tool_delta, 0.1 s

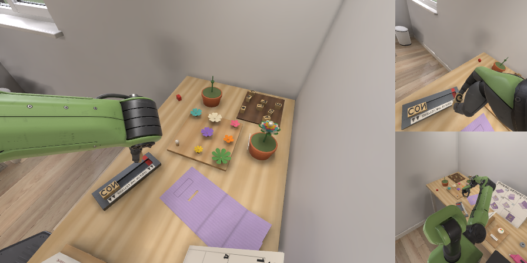R -162 409 296, -25 96 -11, -2 11 99, 12, tips 16 27 124, 15 64 125, 7 44 65, -10 42 58. Base. Camera 565, 0 74 67, 100 1 0

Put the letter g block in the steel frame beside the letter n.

R500501500500500500488t501507498i501494499m500500500r500499501 B500500505
